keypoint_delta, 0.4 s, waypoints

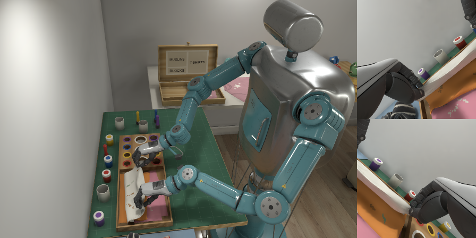R -129 843 817, -37 93 -6, -92 -37 -14, 1, tips 15 41 123, 21 56 124, 4 57 124. L -97 845 621, -36 93 -6, 92 37 15, 1, tips 15 -39 124, 21 -55 125, 4 -56 125. Base. Camera 1696, 2 59 81, 100 -4 0

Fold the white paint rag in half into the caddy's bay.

R523524503491496499500498500t500503499i500496499m500500500 L522523503492497498500499500t501494498i500504499m500502499
